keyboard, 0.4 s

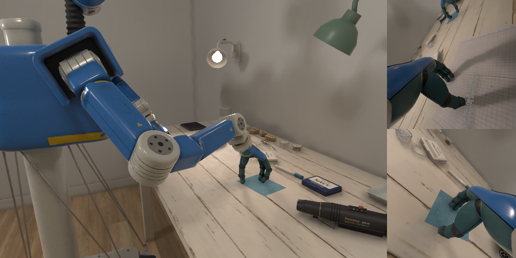R 188 411 862, -7 100 -3, 93 8 35, 57, tips 15 11 124, 21 83 125, 4 83 125. L -168 414 1226, 1 100 0, -94 1 34, 57, tips 16 -10 125, 21 -83 125, 4 -82 126. Camera 1189, -1 25 97, 100 4 0

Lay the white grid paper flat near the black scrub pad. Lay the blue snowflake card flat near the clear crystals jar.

L> a31 r1 w87 z2 index 1 0 0 middle 0 -1 0
